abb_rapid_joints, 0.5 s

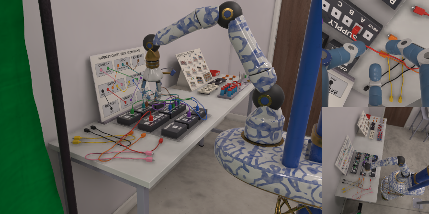R joints 1 25 13 92 -18 62 -75, 548 32 997, 6 -16 -99, -6 98 -17, 31, tips 0 -23 146, 21 12 147, -21 12 147. Torso joints 509. Base. Camera -91 1018 1375, 49 -80 -34, -85 -52 0
MoveAbsJ [1.4,25.3,13.5,92.4,-17.6,62.4,-74.6], vmax, fine, tool0;
g_MoveTo 31.2;
Set_thumb [0.0,-23.0,146.3];
Set_index [20.8,11.8,146.8];
Set_middle [-20.7,11.8,146.6];
Set_torso [509.2];
Set_base [0.0,0.0,0.0];

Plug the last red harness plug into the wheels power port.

MoveAbsJ [-25.8,30.4,10.7,103.1,-42.4,68.7,-41.1], vmax, fine, tool0;
g_MoveTo 31.3;
Set_index [21.0,12.2,146.8];
Set_middle [-21.2,12.2,146.7];
Set_base [0.0,-0.1,0.0];
